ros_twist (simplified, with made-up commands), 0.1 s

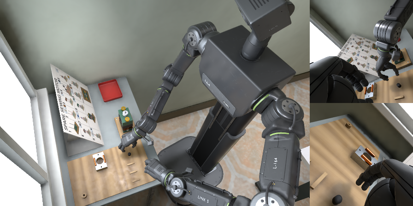R 453 -131 72, 0 0 -100, 98 -19 0, 37, tips 13 15 104, 20 64 105, 5 64 105, -9 34 55, -18 33 50. L 441 66 255, 7 -29 -96, -24 92 -30, 19, tips 12 -24 104, 20 -55 105, 5 -55 105, -8 -34 56, -18 -33 50. Base. Camera 661 303 1220, -34 -44 -83, -85 52 8

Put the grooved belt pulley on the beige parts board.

right_twist: {linear: {x: -0.019, y: -0.106, z: 0.211}, angular: {x: 0.00, y: 0.00, z: 0.00}}
right_gripper: {position: 0.038}
right_thumb: {thumb_x: 0.000, thumb_y: 0.000, thumb_z: 0.000}
right_index: {index_x: 0.000, index_y: 0.000, index_z: 0.000}
right_middle: {middle_x: 0.000, middle_y: 0.000, middle_z: 0.000}
right_ring: {ring_x: 0.000, ring_y: 0.000, ring_z: 0.000}
right_little: {little_x: 0.000, little_y: 0.000, little_z: 0.000}
left_twist: {linear: {x: 0.000, y: 0.000, z: 0.000}, angular: {x: 0.00, y: 0.00, z: 0.00}}
left_gripper: {position: 0.019}
left_thumb: {thumb_x: 0.000, thumb_y: 0.000, thumb_z: 0.000}
left_index: {index_x: 0.000, index_y: 0.000, index_z: 0.000}
left_middle: {middle_x: 0.000, middle_y: 0.000, middle_z: 0.000}
left_ring: {ring_x: 0.000, ring_y: 0.000, ring_z: 0.000}
left_little: {little_x: 0.000, little_y: 0.000, little_z: 0.000}
cmd_vel: {linear: {x: 0.000, y: 0.000}, angular: {z: 0.00}}
